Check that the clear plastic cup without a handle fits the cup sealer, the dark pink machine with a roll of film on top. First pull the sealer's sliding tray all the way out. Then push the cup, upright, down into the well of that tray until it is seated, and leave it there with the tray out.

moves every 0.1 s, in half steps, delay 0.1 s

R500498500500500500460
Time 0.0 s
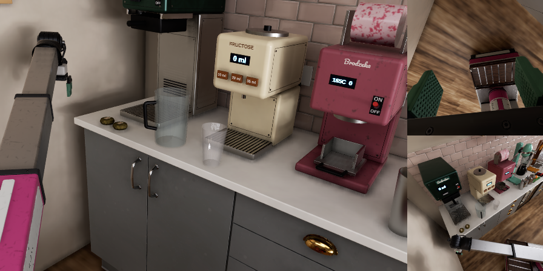C522 R364603574500600500598500518094e371561551

R509498495503500501460
R523498488505500502460
R546496475511502503476
R567494464514504504500
R586494453519512506500
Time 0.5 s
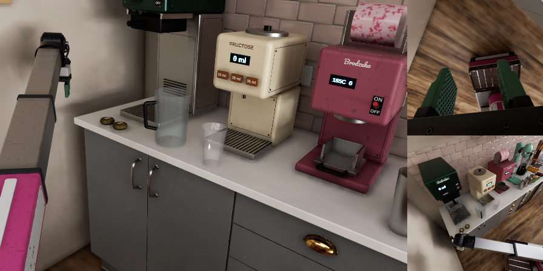C522 R372603569499600506599500516044e379561543

R594494451522522506500
R597494449523530508500
R598494451521534509500
R597494449521534509500
R598494451521534509500
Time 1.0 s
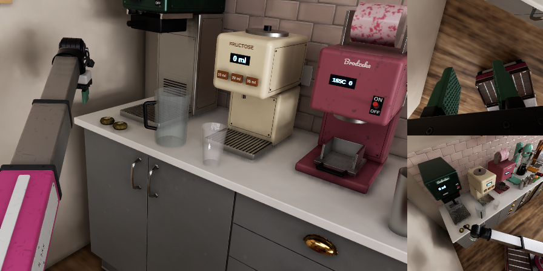C522 R393602557496597523600505495044e398562525

R600494450515532507500
R601494447509534509500
R603494446504534507500
R605494445499534507500
R605496447499534507500
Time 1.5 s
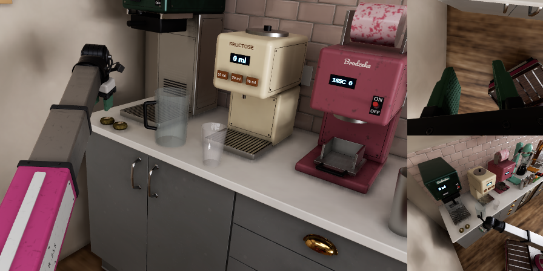C522 R419600544498594534594514467044e420563505

R606496449499534507500
R606496449499534507500
R606494449499534507500
R606494449499534507500
R607496450499534507500
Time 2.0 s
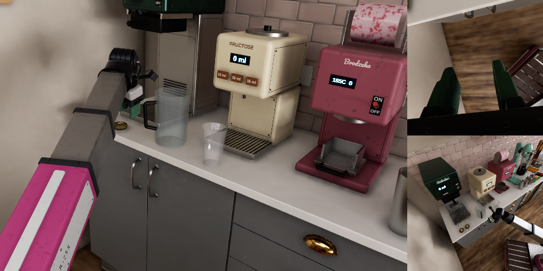C522 R448599529502594534577521439044e446563489

R608498452499534507500
R609496454501534506500
R609496457501534506500
R609496457501534506500
R609496458501534506500
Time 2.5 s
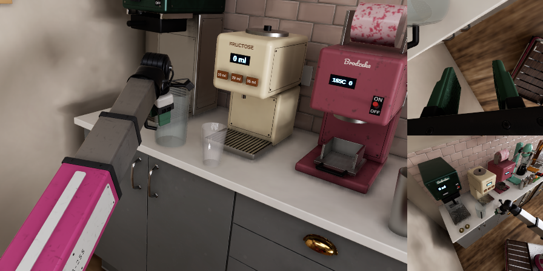C522 R473599518505594534556525421044e464563480

R610496460502534508500
R612496464502534508500
R613498465501534506500
R613498470501534506500
R614498474501534506500
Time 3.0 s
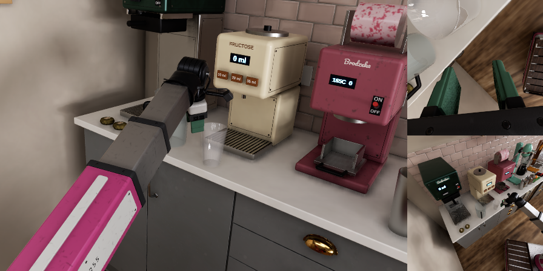C522 R502599508509594533529530409044e487563471

R617498480501534506500
R617500484501534506500
R618502490502534508500
R617502493504534507500
R616504496503534505500
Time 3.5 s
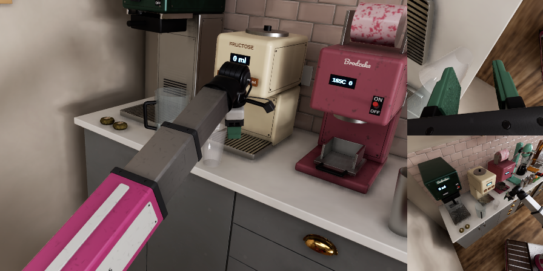C522 R531599503511594532498532405044e512563467

R614508497503534505500
R616512500502536508500
R616514500504536507500
R616516503503534505500
R614520504503534505500
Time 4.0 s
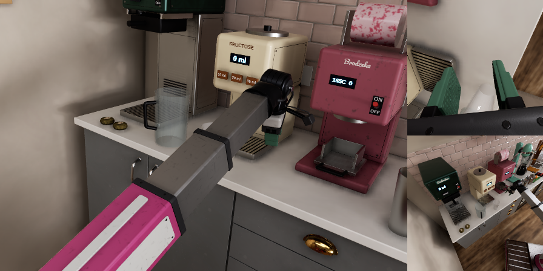C522 R564603502516594530465534413044e542565468

R611524508504532507500
R610528509503530505500
R597530511502522504500
R584528511500512500500
R562522509
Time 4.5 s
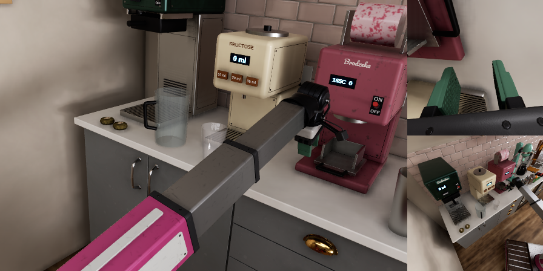C522 R588610504518594529446534423044e562570471

R542516507498500496500
R521506505
hold
hold
hold
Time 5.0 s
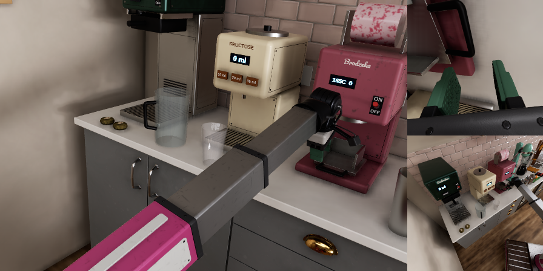C522 R597613505519594528446534423044e571574473

hold
hold
R496494500
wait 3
R504504500
R513514500
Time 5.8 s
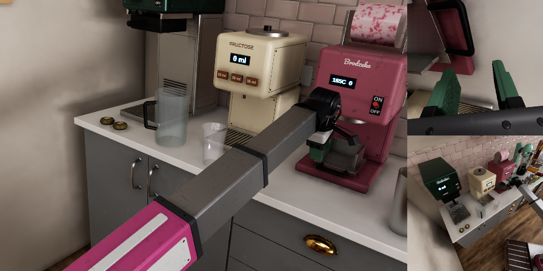C522 R596613505519594528446534423044e571573473

R527530499
R535544501
R534552504
R527552508
R517546511
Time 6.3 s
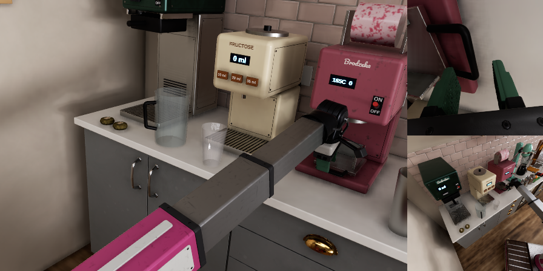C522 R604624505519594528446534423044e578584474

R510538510
R505524509
R503514505
R499506503
R498500501
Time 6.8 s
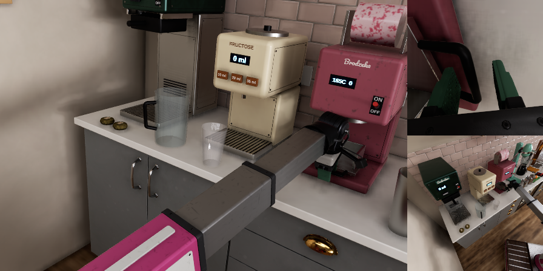C522 R607631507519594528446534423044e580589475

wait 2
R497496499500500500460
R497496499500500500460
R498496501500500500460
R498498501500500500474
hold
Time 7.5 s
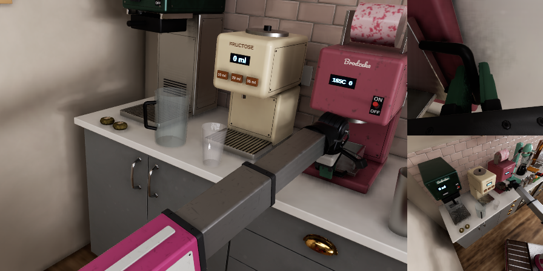C522 R607631507519594528447534422012e580590476

hold
R495498496
R490498490
R480498477
R473498463
R462498448
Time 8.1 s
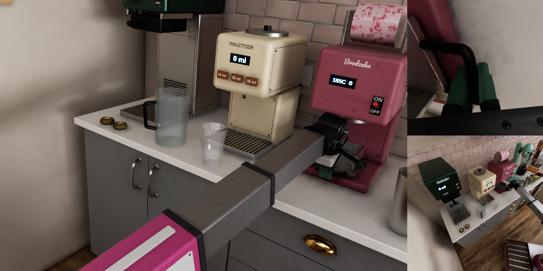C522 R605631505519594528447534422012e579590473

R453498435
R446498427
R444498423
R449498428
R454498436
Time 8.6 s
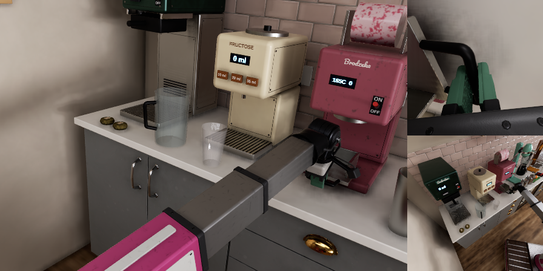C522 R594631489519594528447534422012e567590458

R462498448
R468498458
R477498470
R482498480
R489498488
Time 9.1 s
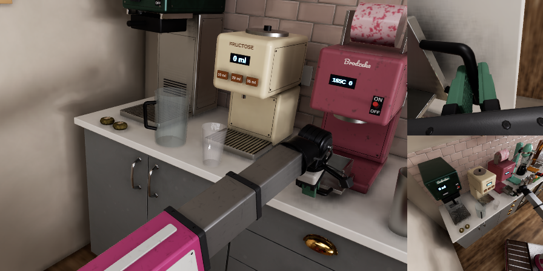C522 R585631476519594528447534422012e558591445

R490498490
R491498491
hold
hold
R494498497500502500532
R496496500
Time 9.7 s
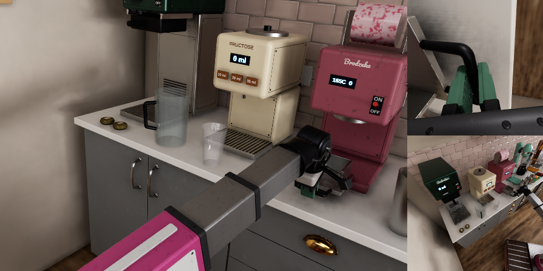C522 R584631475519594528447534422012e557591444

R494486497
R493468495
R483442493
R472420495498500501500
R455410504494494501500
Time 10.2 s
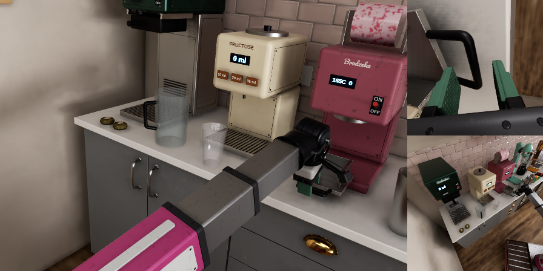C522 R581623473519594528447534423044e555586443

R442410518492488502500
R430422538490484503500
R423434551490484503500
R417446561490484503500
R412458564490482503500
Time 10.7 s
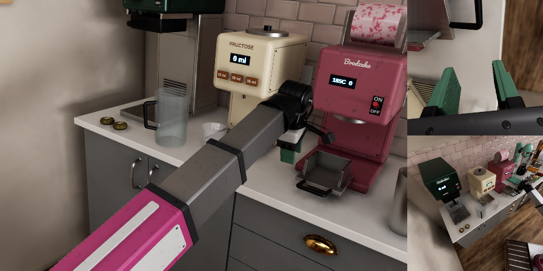C522 R566604481515596523455527415044e545567451

R408468566490482503500
R406478565491484505500
R406486565491484505500
R406492565491484505500
R404496566491482505500
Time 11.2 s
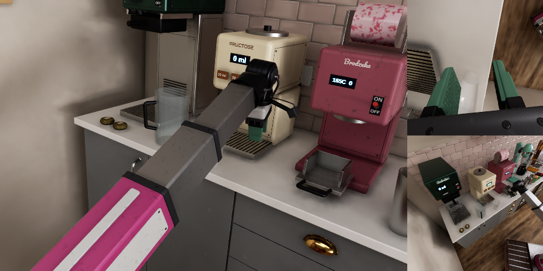C522 R543598498509598517467519407044e528559468

R403500564491482505500
R404504562492484507500
R408506557494486506500
R419506549496488505500
R433504539496490502500
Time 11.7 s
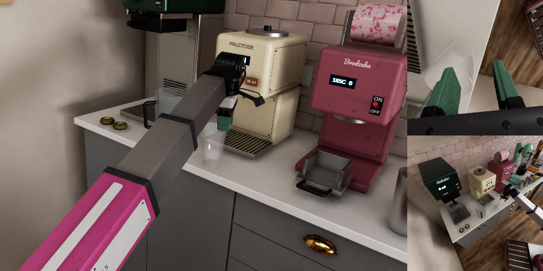C522 R519599513503599510480511403044e510559486

R452504529
R469502519
R485500510
hold
hold
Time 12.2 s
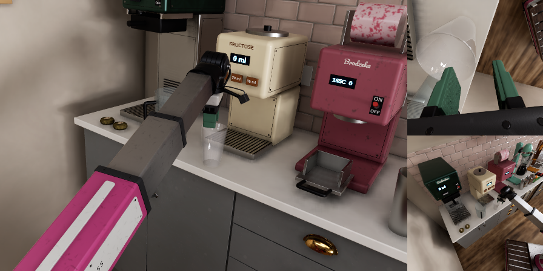C522 R511600519502600509483510402044e501560493

hold
hold
R500498500498500501500
R502498499
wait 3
R501510502
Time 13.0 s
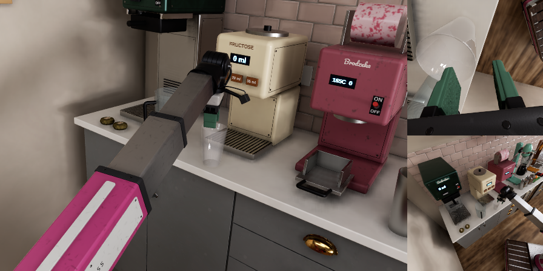C522 R511600519501600509483509402044e502560493

R502524504
R505544504
R504556507
R504556507
R501546506
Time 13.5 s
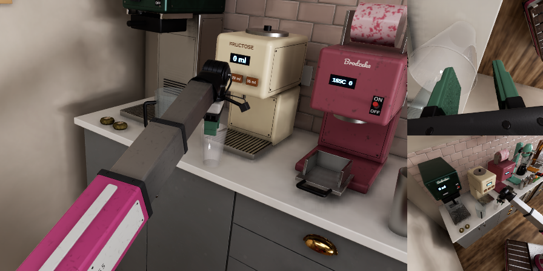C522 R512608520501600509483509402044e503567494

R499532503
R498520501
hold
hold
hold
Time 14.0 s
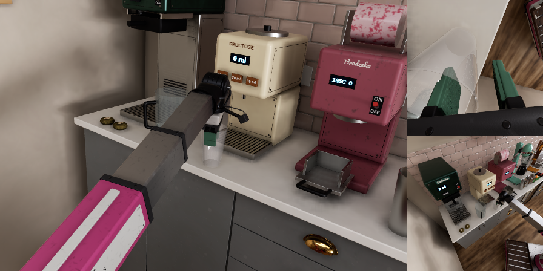C522 R512616520501600509483509402044e503574494

R498498501500500500460
R498498501500500500460
R498498501500500500460
R500498500500500500461
hold
hold
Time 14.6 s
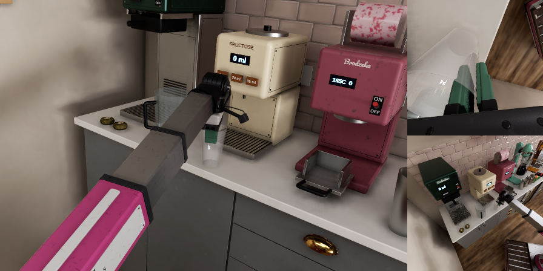C522 R512616520501600509483509402008e503574494

R498492501
R498478501
R502454499
R506428494
R517408489
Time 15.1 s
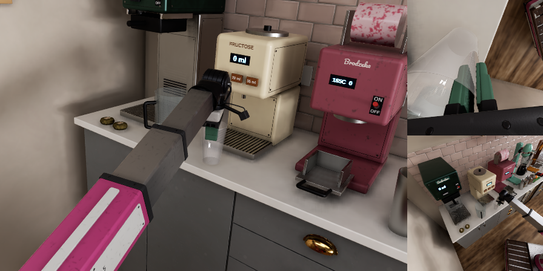C522 R512612520501600509483509402008e503571494

R530402479
R548410467
R568430454
R584454450
R595470448
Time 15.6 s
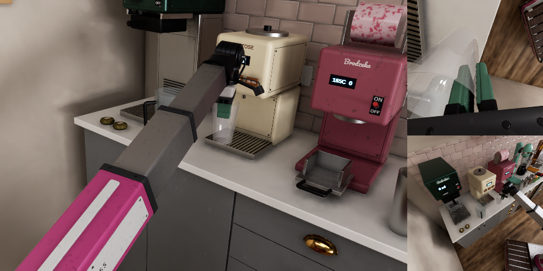C522 R522590514501600509483509402008e512551489

R598480451
R603486455
R605492459
R607496462
R606498465
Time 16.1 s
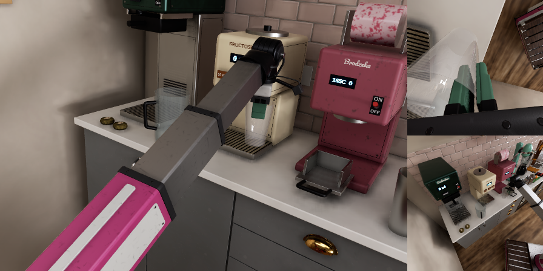C522 R550585500501600509483509402008e539547476

R608498468
R609500475
R610502481
R610504488
R607504492
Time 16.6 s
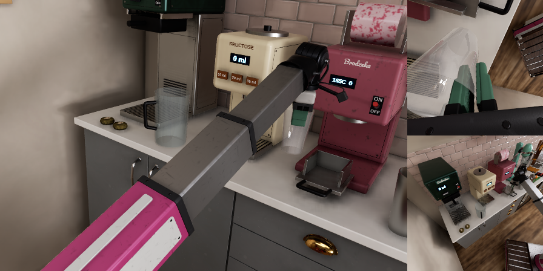C522 R575586493501600509483509402008e560547472

R597504495
R583504498
R563502502
R542500502
R523498501
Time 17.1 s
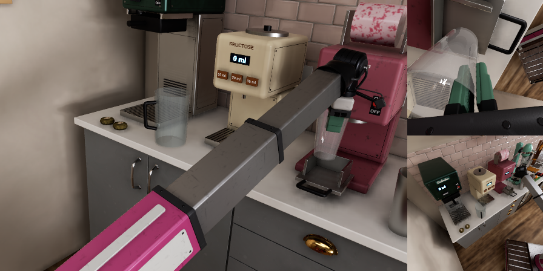C522 R600588492501600509483509402008e584548471

hold
hold
hold
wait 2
R495496503
hold
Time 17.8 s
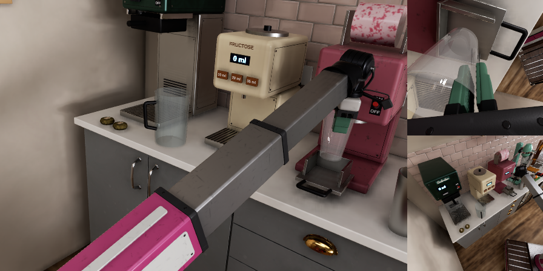C522 R602588492501600509483509402008e585548471

hold
R497496499
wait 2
R497510499
R497524499
R498544501
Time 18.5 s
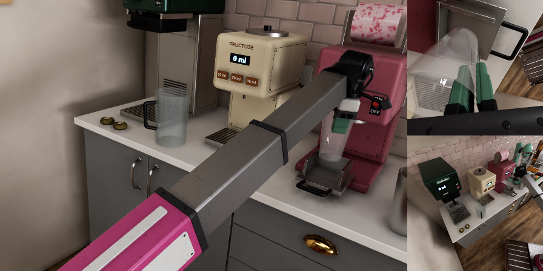C522 R602589492501600509483509402008e584549471

R498556501
R498558501
R497546499502500499500
R497530499
R497520499
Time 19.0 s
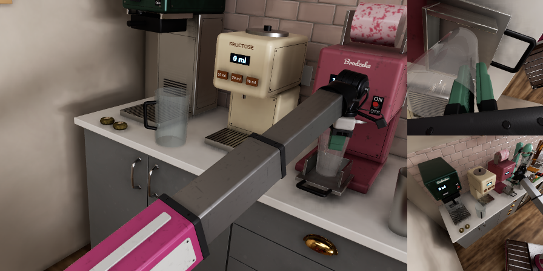C522 R602603492501600509483509402008e584562471

R497512499
R496510500
R495508498
hold
R496506500
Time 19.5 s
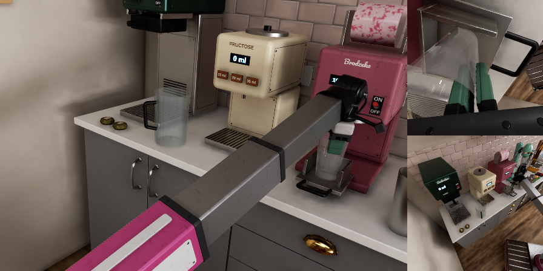C522 R602604492502599510483511402008e584563470

R496504500
R496502500
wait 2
R497502499498500501540
R497498499498500501540
R496488497498500501540
R495474496497500499531
R492450490
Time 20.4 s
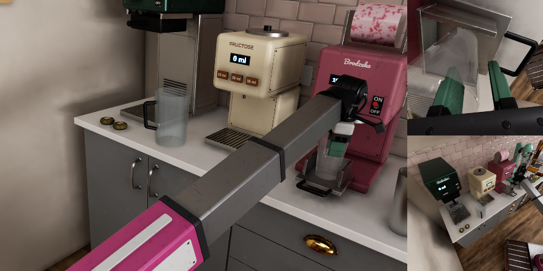C522 R601604492501600510483510402048e584563470

R486430483
R476420465
R462422448
R452438433
R445454425
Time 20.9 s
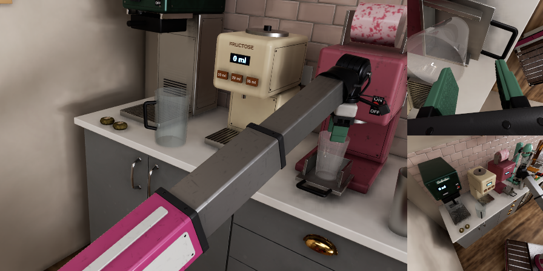C522 R597588485502600509483509402050e580549464

R447474429
R453486439
R465496457
R477496471
R488498486
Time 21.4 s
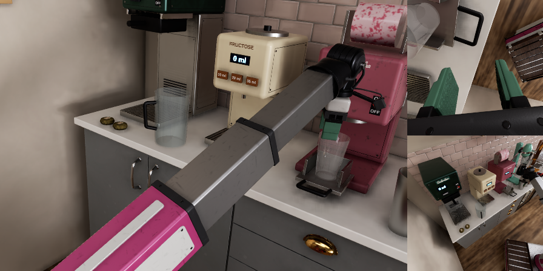C522 R585582468502600509483509402050e567544448

hold
hold
hold
R498496501
hold
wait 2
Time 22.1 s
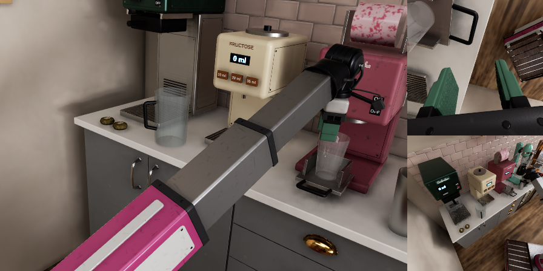C522 R584582467502600509483509402050e567544447

R500498500
hold
hold
R496496502
hold
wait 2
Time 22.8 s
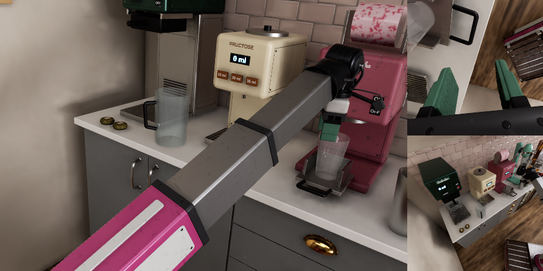C522 R584582467502600509483509402050e567544447

hold
hold
hold
hold
hold
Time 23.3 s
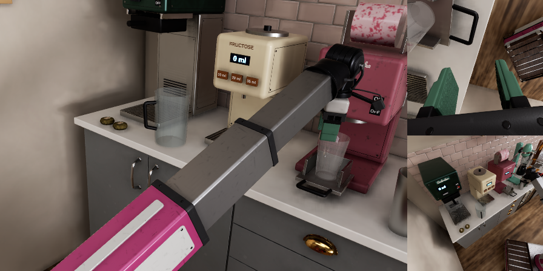C522 R584582467502600509483509402050e567544447

hold
hold
hold
hold
hold
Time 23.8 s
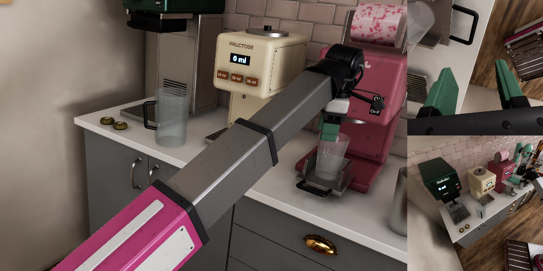C522 R584582467502600509483509402050e567544447

done
